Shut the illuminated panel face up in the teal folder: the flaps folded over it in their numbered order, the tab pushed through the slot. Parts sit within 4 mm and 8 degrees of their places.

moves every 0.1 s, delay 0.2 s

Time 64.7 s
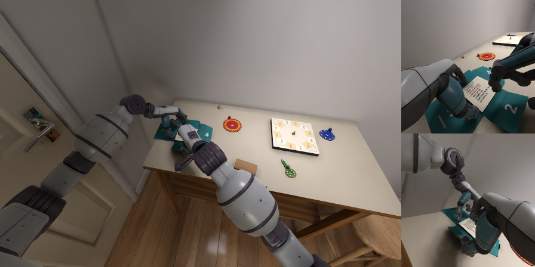C549 R478648365474587541478453585038t521518643i522598645m508555593e574653242 L470655395535592483436511424051t525490653i523391655m508446591e381625287 E511549

R506507522501507499500
R507504523500507499500e490499511
R507500520500507500500e500495517
R506494516500505500500e506493519
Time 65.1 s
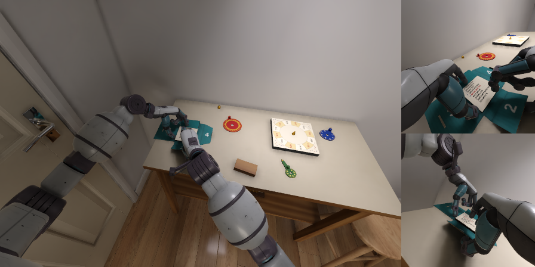C549 R481652370480586547489451586038t522518643i522598645m508555593e566655240 L470655394535592483436511424051t525490653i523391655m508446591e381625287 E511549

R505490514500503500500e504494517
R504489513499502501500e499496514
R504490514497503504500e500495516
R506493515494506508500e504492520
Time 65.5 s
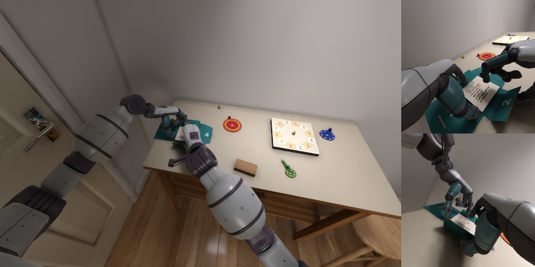C549 R483649376482586548495450587039t523517643i522598645m508555593e567653247 L470655394535592483436511424051t525490653i523391655m508446591e381625287 E511549

R507496517492507509500e504491522
R506497520492505508500e505489524
R506499521491504508500e509486528
R507503520488504509500e513483530
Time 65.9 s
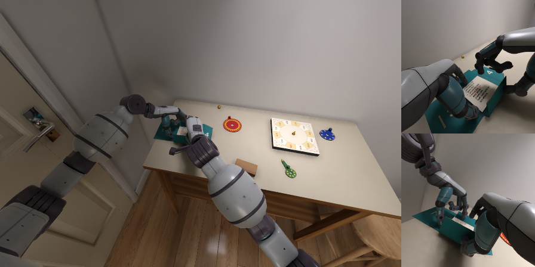C549 R485646381477588542506458590039t523517643i522598645m508555593e569649255 L470655394535592484436511424051t525490653i523391655m508446591e381625287 E511549

R507507519486504510500t499501500e515481530
R506509520486503511500e511483526
R506511520486502510500e504487522
R506511519486501509500e503487521
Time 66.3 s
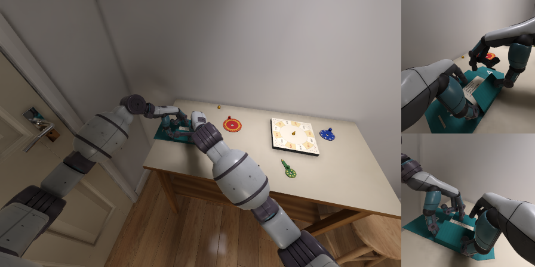C549 R487647388468590529515475595038t522518643i523598645m508555593e574643266 L470655395535592484436511424051t525490653i523391655m508446591e381625287 E511549

R505509516489501506500e507486521
R504509511493501503500e510486516
R502510504495500500500e508491510
R501508501496498500500
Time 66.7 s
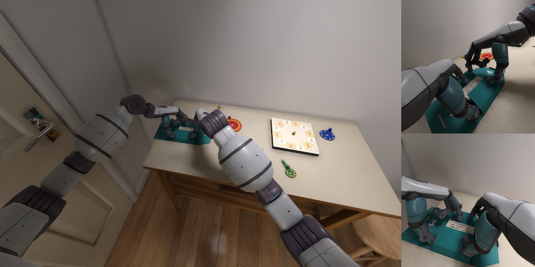C549 R488651394458590515519493598038t522518643i522598645m508555593e576637274 L470655394535592483436511424051t525490653i523391655m508446591e381625287 E511549

R500507499495497500500
R500505499494497501500
R499504499493497501500t500499500
R500505499491496502500
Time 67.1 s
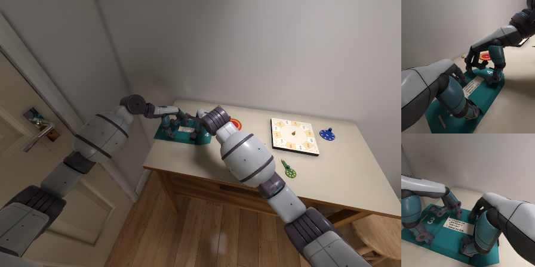C549 R489653393458590508517499599037t522519643i523598645m508555593e577635276 L470655395535592483436511424051t525490653i523391654m508446591e381625287 E511549

R500507501492496501500t500498500 L500510498
R501509502 L500505499
R500510501498499500500 L500499500
L499492501i499498500
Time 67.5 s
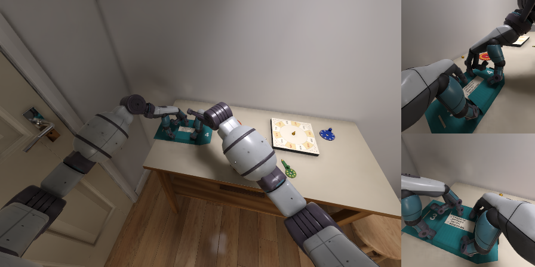C549 R489654393456590497512509599038t522518643i523597644m508555593e577633279 L470655394535592483436511424052t525490653i522390654m508446591e381625287 E511549

Ri499502501 L499486502
Ri499503501 L498484502t499502500i499498500m500500502
Ri498503502 L499490501i500499500
Ri498504502 L499496501
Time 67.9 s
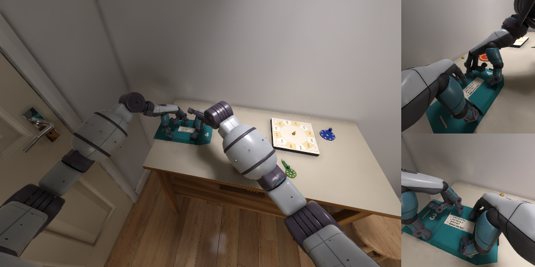C549 R489654393456590497511509599038t523517643i523596644m508555593e577633279 L470651394534592483435510424059t522496653i521388654m508446591e380623288 E511549

hold
hold
Rt500501500i498505502
hold
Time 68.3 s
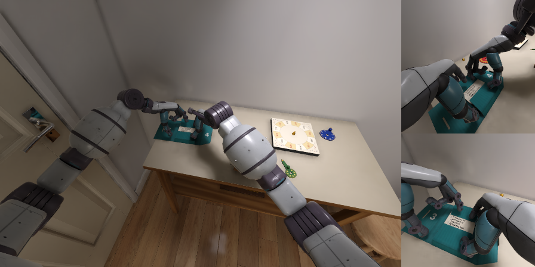C549 R489654393456590497511509599038t522517643i523596644m508555593e577633279 L469649394534592483435510424061t521498653i521387654m508446593e380623288 E511549

Ri498506502 L500502502
L500503502
Ri498506502
hold
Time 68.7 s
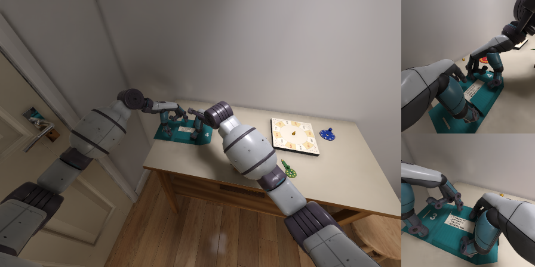C549 R489654393456590497511509599038t522518643i523597644m508555593e577633279 L469649394534592483435510424061t521498653i521387654m508446593e380623288 E511549

Ri498507502
hold
L499501502t500497500i500503500
Ri498507502 L497501504502500500500t500493500i500506500
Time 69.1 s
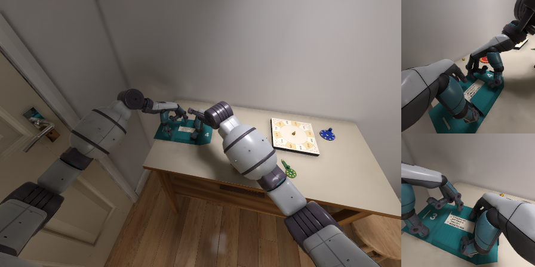C549 R489654393456590497511508599038t522518643i522597644m508555593e577633279 L469649394534592483435510424061t521498653i521387654m508446593e380623288 E511549

Rt499500500 L494501507505500501500t500491500i500509499
Ri497508502 L489501510509500502500t500490496i500510493
L485500514512500502500t501491493i500506496
L482499516514499503500t500496495i501505492
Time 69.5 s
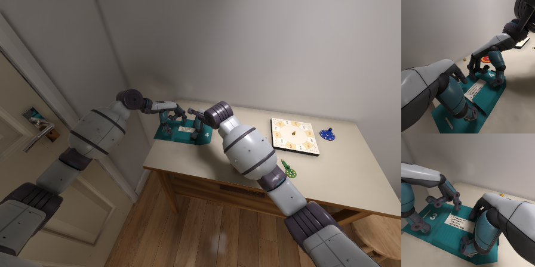C549 R489654393456590497511508599038t522518643i522597645m508555593e577633279 L467649397533594489435514425047t521489652i522397653m508446593e379623287 E511549

L480500517515499503500t500498495
Ri498508502 L480500517516500503500t500499496i500501497
Ri498509502 L481500517516500503500t501495496i500502501m500500499
L481500517515499503500t500499498i500500499m500500501
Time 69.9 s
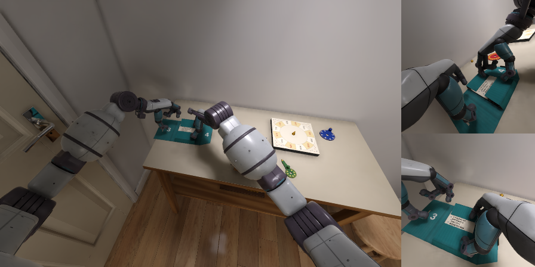C549 R489654393456590497511508599038t522518643i522597645m508555593e577633279 L459648404529595508434526429039t522483645i522402645m508446593e375623284 E511549

L481501517515499503500i500500499
L481501517515500503500m500500501
L482503516514500503500t500501500
L484505514511499502500
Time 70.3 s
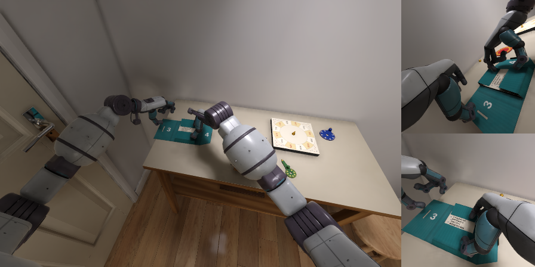C549 R489654393456590497511508599038t522518643i522598645m508555593e577633279 L452647411525593528433538436037t522482643i522402645m508446593e373623280 E511549

R500510500497500500500i498510501 L487508510508499502500
L491508506
L495507504502500501500
hold
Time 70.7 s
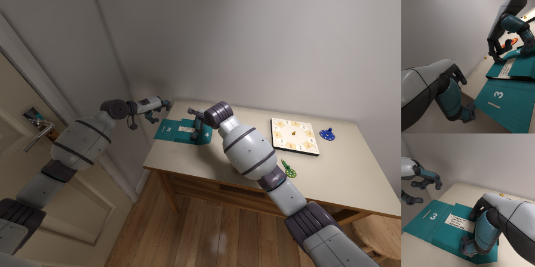C549 R489654392456590497511509599038t522518643i522598645m508555593e578633279 L446649415522589539433543440038t522482643i522402645m508446593e372624277 E511549

Rt500499501
Ri497509502
hold
hold
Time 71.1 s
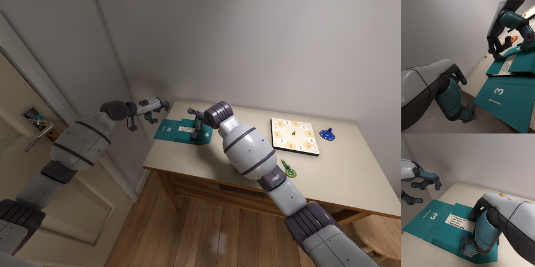C549 R489654392456590497511509599038t522518644i522598644m508555593e577633279 L446650415522589540432543441038t522482643i522402645m508446593e372624277 E511549

Rt500499500 L501508501
L502514501e506507498
L503516501
L502511501
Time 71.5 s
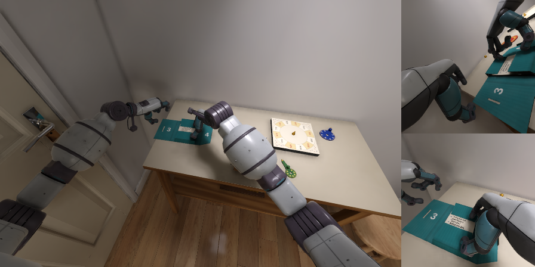C549 R489654392456590497511509599038t522518644i522599645m508555593e577633279 L446652415522589540432543441038t522482643i522402645m508446593e373625277 E511549

L503507501
L505505500
Rt500500499 L506502500
L505499500
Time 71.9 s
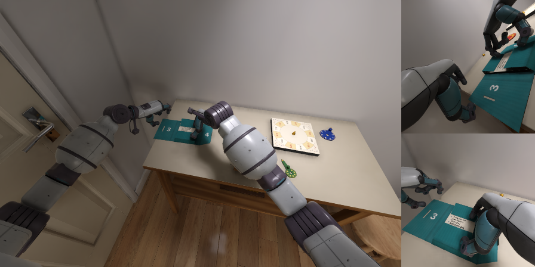C549 R489654392456590497511509599039t522517644i522598645m508555593e578633279 L447655415522589540432543441038t522482643i522402645m508446593e375626276 E511549

L503496501
L502492501
L502488501
L503485501t502500500
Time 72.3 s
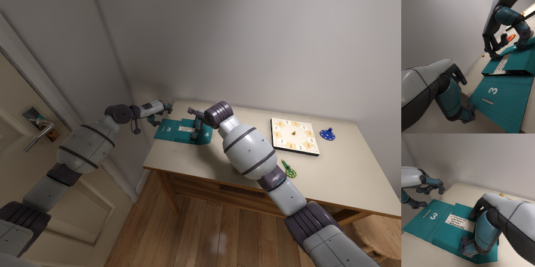C549 R489654392456590497511509599039t523517643i522599645m508555593e578633279 L449653415522589540432543441038t521483643i522402645m508446593e375626276 E511549

L506483501
Rt500500501 L508481500
L511481499t502499499
L514482499t503499499
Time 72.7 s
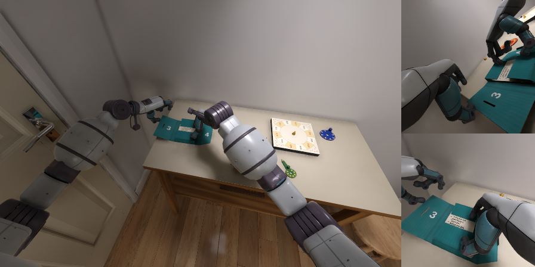C549 R489654392456590497511509599039t523517643i522599645m508555593e578633279 L450646414522589540432543441039t521483644i522402645m508446593e374625278 E511549

L517484499
L518487499t504499500
L513492500
Rt499500500
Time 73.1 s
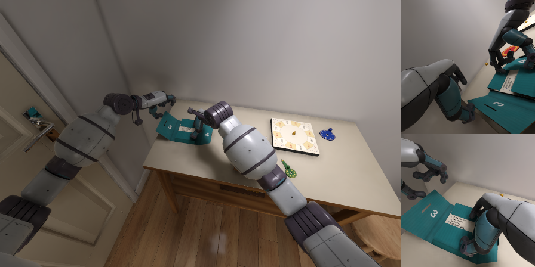C549 R489654392456590497511509599038t523518643i522599645m508555593e578633279 L456638414522589540432543441038t522482643i522402645m508446593e375624280 E511549

hold
Ri498508502
hold
Lt501501500
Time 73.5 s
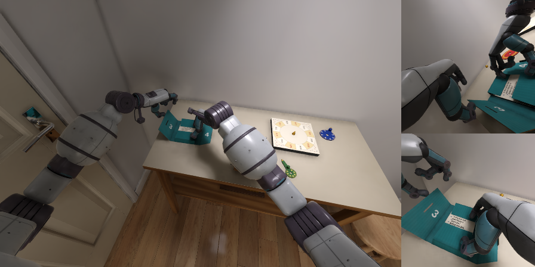C549 R489654392456590497511509599038t522518643i522599645m508555593e578633279 L457637413522589540432543441037t523481643i522402645m508446593e376625281 E511549

L497501501
L492498501499500499500
L488499501496498498500
L486503501493494497500t499500501
